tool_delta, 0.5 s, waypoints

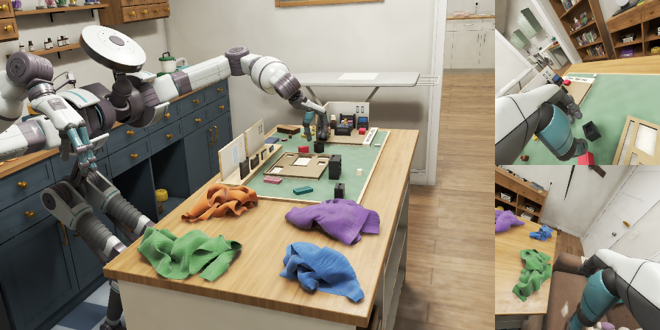R -455 369 1139, 1 100 0, 68 -1 -73, 119, tips 21 -14 152, 30 130 154, 6 130 155. L 241 587 1930, 1 100 0, -83 1 -55, 44, tips 21 -26 153, 34 -90 154, 9 -91 155. Base. Camera 670, -2 34 94, 100 7 0

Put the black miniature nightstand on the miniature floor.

R499501501500500500500t500500500m500500500 L500499503500500500501t500500500i500500500m500500500 B500500500
